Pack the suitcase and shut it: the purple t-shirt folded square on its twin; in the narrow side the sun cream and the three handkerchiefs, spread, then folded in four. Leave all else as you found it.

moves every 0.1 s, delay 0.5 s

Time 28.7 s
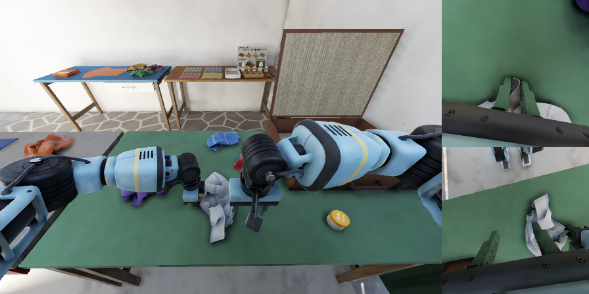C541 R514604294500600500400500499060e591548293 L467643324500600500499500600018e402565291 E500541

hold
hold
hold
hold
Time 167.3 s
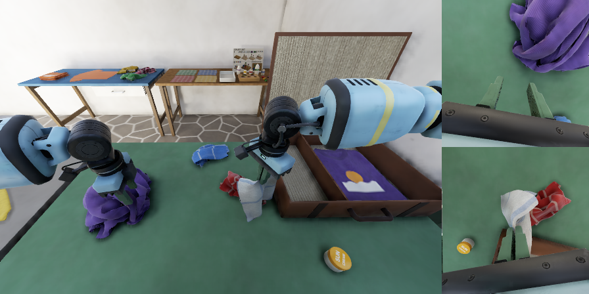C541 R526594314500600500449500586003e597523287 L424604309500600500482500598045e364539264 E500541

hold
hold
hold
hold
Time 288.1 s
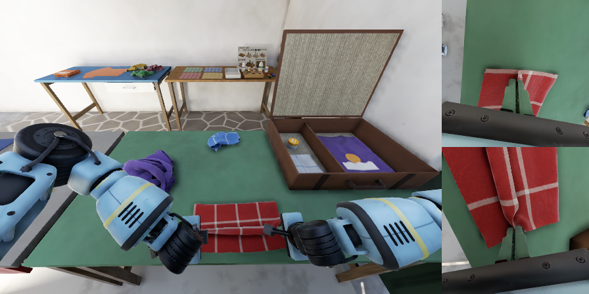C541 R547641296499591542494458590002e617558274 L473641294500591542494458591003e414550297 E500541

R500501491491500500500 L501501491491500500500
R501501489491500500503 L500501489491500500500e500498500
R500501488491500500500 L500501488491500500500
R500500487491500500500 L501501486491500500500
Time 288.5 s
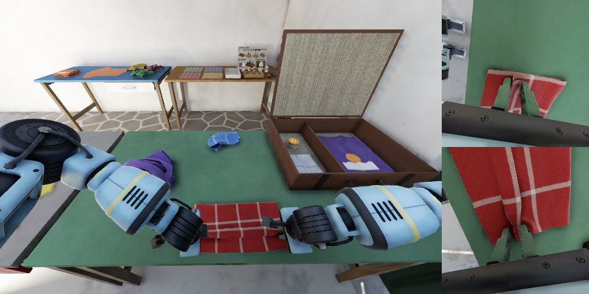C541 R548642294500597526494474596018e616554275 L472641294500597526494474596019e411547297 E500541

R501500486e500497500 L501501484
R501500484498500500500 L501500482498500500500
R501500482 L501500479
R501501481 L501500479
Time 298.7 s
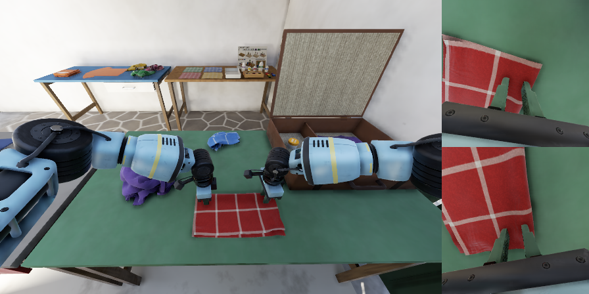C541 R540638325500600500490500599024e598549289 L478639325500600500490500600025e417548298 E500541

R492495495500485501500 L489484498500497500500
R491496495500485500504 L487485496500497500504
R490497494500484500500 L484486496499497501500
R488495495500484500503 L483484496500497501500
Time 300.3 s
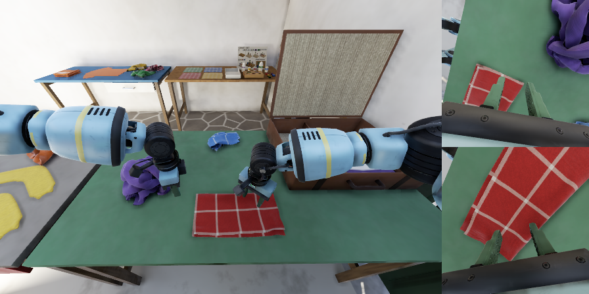C541 R523628317500600500420500560051e591543293 L454611319501600500475500597039e392530287 E500541

R489499496500485501500 L484494496500497500500e487500489
R490499496500485501503 L486495496500498500504e489499490
R492500496500485500500 L488497497500498500500e490499491
R493500496500486500500 L490498497500497501500
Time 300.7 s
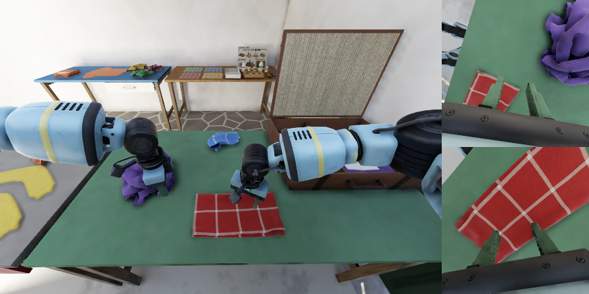C541 R518627314500600500410500543058e586541295 L447607317500600501471500596042e384526281 E500541

R495499498500491500500 L494499498
hold
L499500500499500500500
hold
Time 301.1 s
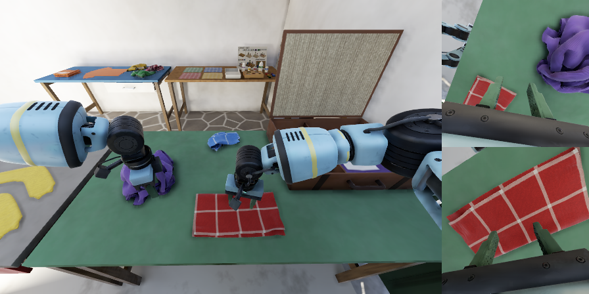C541 R513627312500600500402500519064e582542296 L439605314501600501467500594046e378526276 E500541

hold
R500512501500497500500
R500524502500493500500
R499530502500492500500
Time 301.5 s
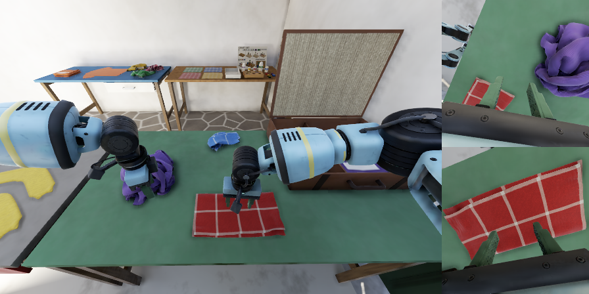C541 R511626311500600500400500507064e581542297 L437604314500600501465499594046e376526274 E500541

R499528503500493500500
R500524501500495500500
R500518500
R500513500
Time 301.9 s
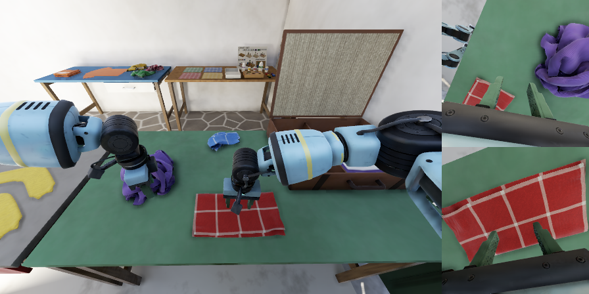C541 R511630312500600500400500504064e580543297 L437604314500600500465500594046e376526275 E500541

R500509500
R500504500
hold
R500502500
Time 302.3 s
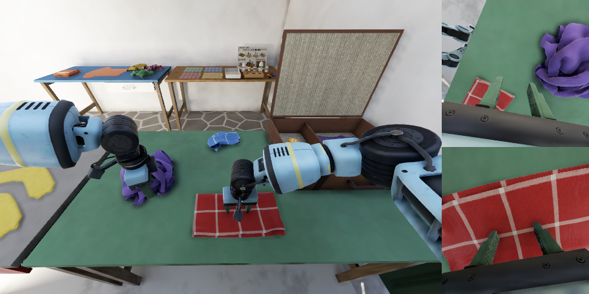C541 R511641312500600500400500495064e578550297 L437604313500600500465500594046e376526274 E500541

hold
R500502500500500501490
hold
hold
R500502499500500500497
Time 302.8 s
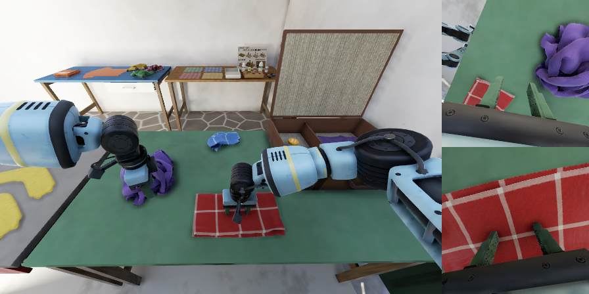C541 R511644313501600500400501495064e577553297 L437604314500600500465500594046e376526275 E500541

hold
hold
R500502500500500501490
hold
R499502499
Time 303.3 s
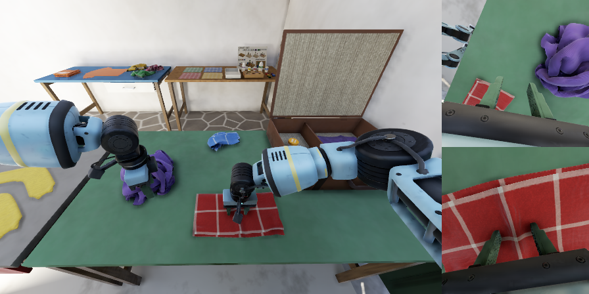C541 R511644313500600500400500495054e577553297 L437604314500600500465500594046e376526275 E500541

L500500501
hold
R500502499499500500490
hold
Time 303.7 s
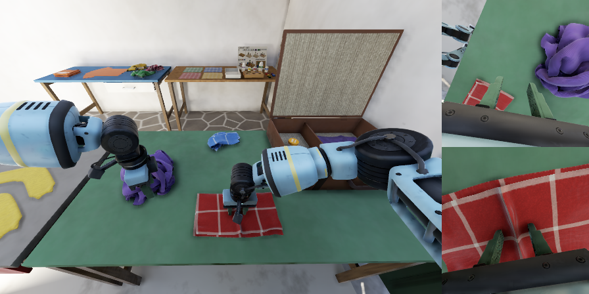C541 R511644313500600501400500495042e577553297 L437604314500600500465500594046e376526275 E500541

R499502500500500501497
hold
hold
R500502499500500500490
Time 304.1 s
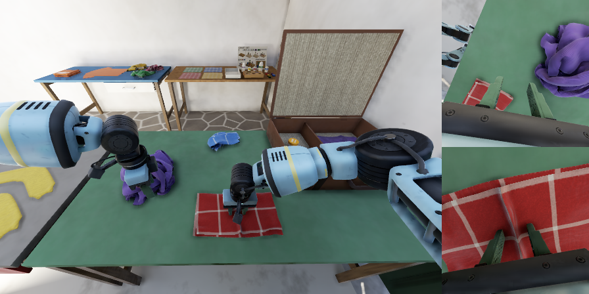C541 R511644313500600501400500495035e577553297 L437604314500600500465500594046e376526275 E500541

hold
hold
hold
R500502499499500500491
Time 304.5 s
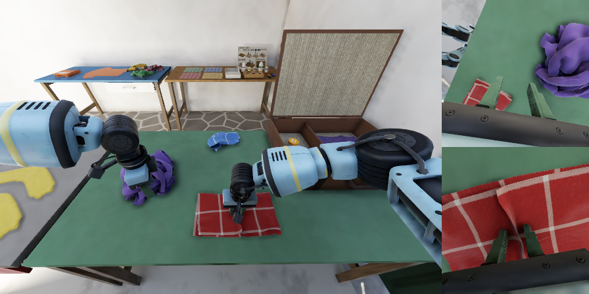C541 R511644313500600501400500496030e577553297 L437604314500600500465500594046e376526275 E500541

hold
hold
R500502500500500500496
hold
R500501499
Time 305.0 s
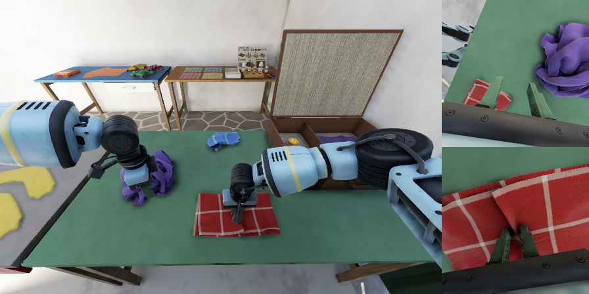C541 R511644313500600501400500496020e577553297 L437604314500600500465500594046e376526275 E500541

R500501499500500501495
R500501500
hold
hold
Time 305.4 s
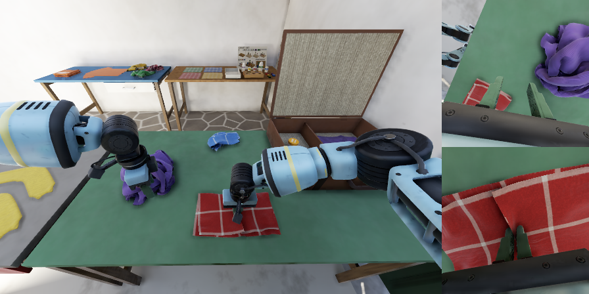C541 R511644313500600500400500496007e577553297 L437604314500600500465500594046e376526275 E500541

R500501500500500500508
hold
hold
hold
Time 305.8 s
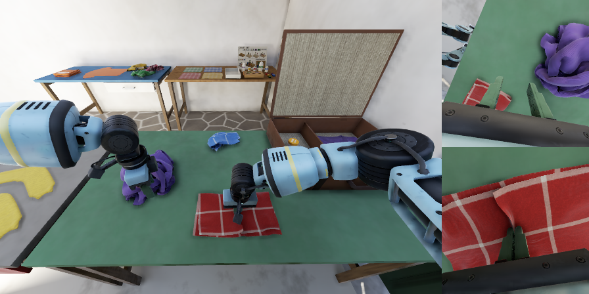C541 R511644313500600501400500496002e577553297 L437604314500600500465500594046e376526274 E500541

R500501499
hold
hold
hold
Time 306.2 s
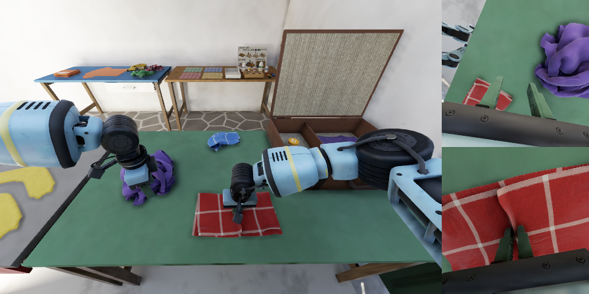C541 R511644313500600501400500496010e577553297 L437604314500600500465500594046e376526275 E500541

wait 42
R500501500499500500509
R499501500
hold
hold
R500502499500500500509
hold
hold
hold
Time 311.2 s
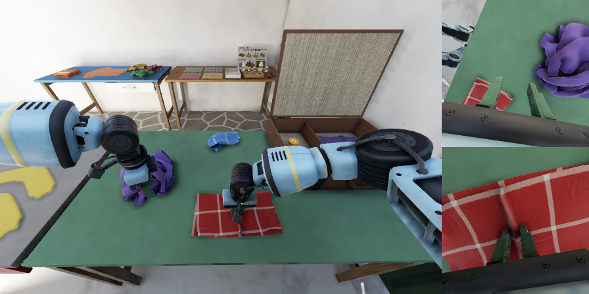C541 R511644313500600500400500496019e577553297 L437604314500600500465500594046e376526275 E500541

R500498499500500500504
R500492499
R500490500500500500517
R500494501
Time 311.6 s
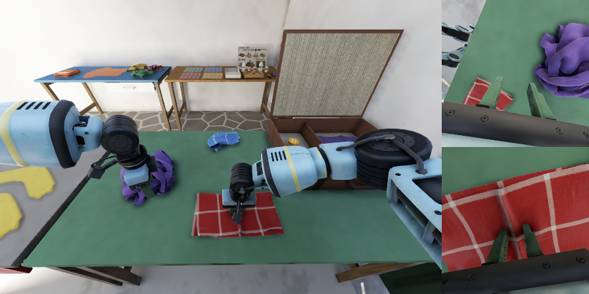C541 R510644313500600500400500496028e577553297 L437604314500600500465500594046e376526275 E500541

hold
hold
R500500500500500500517
hold
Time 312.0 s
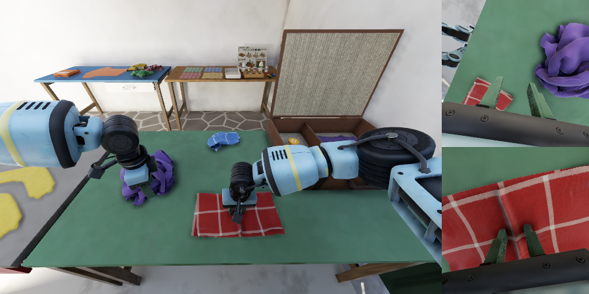C541 R510642312500600501400500496038e577552297 L437604314500600500465500594046e376526274 E500541

hold
hold
R500502500
R500506500e497500501
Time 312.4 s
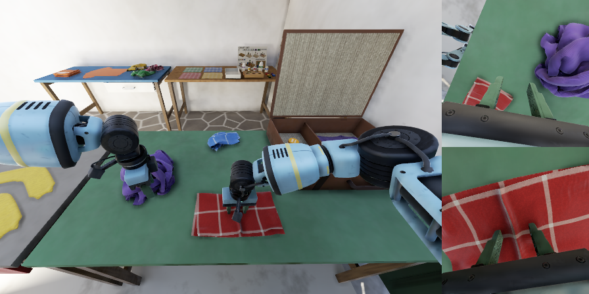C541 R510641313500600500400500496049e577551297 L437604314500600500465500594046e376526274 E500541

R500509500
R500510500
R500508499
R500506499
hold
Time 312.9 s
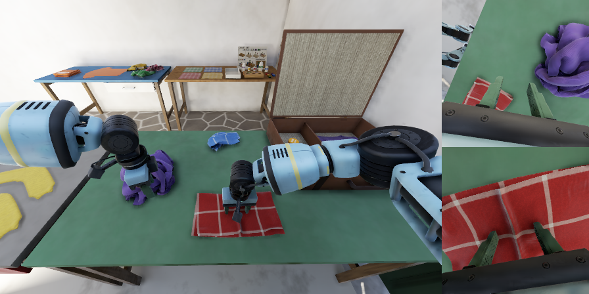C541 R510641313500600500400500496066e577551297 L437604314500600500465500594046e376526274 E500541

hold
R500506499499500501492
hold
hold
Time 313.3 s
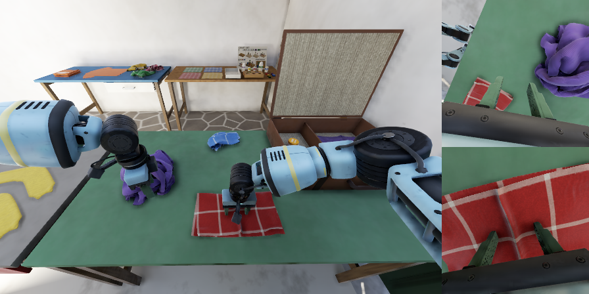C541 R510644313500600501400501496066e576552298 L437604314500600500465500594046e376526275 E500541

hold
R500506499500500501494
hold
R500506499499500501492
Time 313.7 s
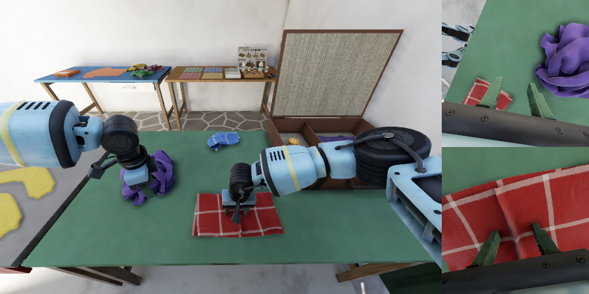C541 R510644313501600500400501496059e576552298 L437604314500600500465500594046e376526275 E500541

hold
R500506499500500501494
hold
R500506499499500501493
hold
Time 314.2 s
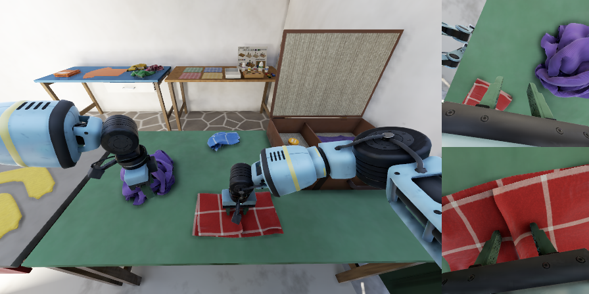C541 R510644313501600501400501496053e576552298 L437604314500600500465500594046e376526275 E500541

R500506500499500500493
hold
R501505499500500501493
hold
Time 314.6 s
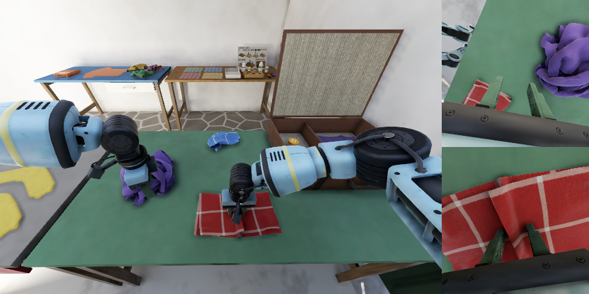C541 R510644313500600501400501496041e576552298 L437604314500600500465500594046e376526275 E500541

R500505499500500500493
hold
R500505499499500501493
hold
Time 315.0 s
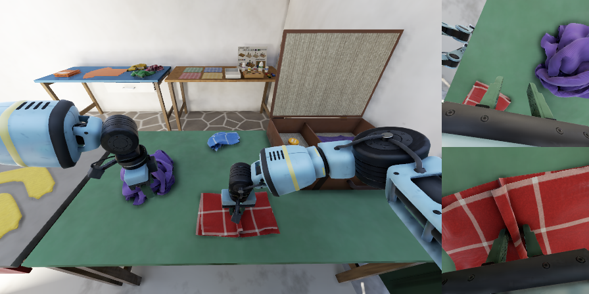C541 R510644313501600500400501496028e576552298 L437604314500600500465500594046e376526275 E500541

R500505499499500500497
hold
R501504499500500500500
hold
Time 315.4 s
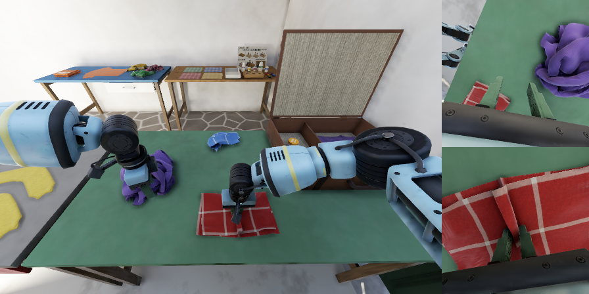C541 R510644313501600501400501496016e576552298 L437604314500600500465500594046e376526275 E500541

R501503500
R501502500
hold
hold
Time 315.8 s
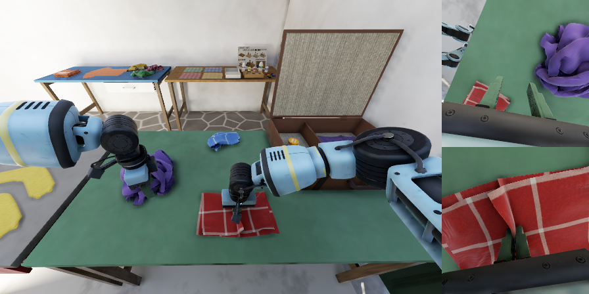C541 R510644313500600500400500496004e576552298 L437604314500600500465500594046e376526275 E500541

R501496499
R501490499
R500483500500500500495
R500479500
R500475500
R500473500
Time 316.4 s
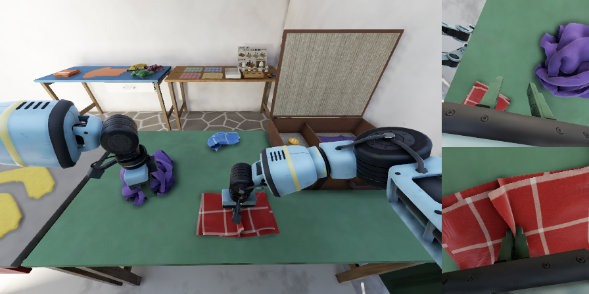C541 R510644312500600500400500496003e576552298 L437604314500600500465500594046e376526274 E500541

R501472500
R500472500
R501470500500502500500e504480497
R502467500499504500500
